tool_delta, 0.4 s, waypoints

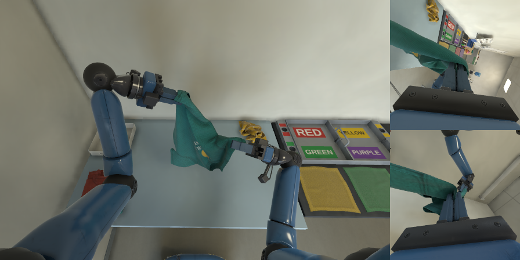R 134 503 358, -95 -29 12, 15 -75 -65, 7. L -51 369 441, 84 49 22, 48 -87 7, 7. Base. Head 0 50. Camera 963, 0 77 64, 100 0 0

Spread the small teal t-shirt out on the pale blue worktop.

R477528495514506531498 L508473493502504496499 B500500500 E500500
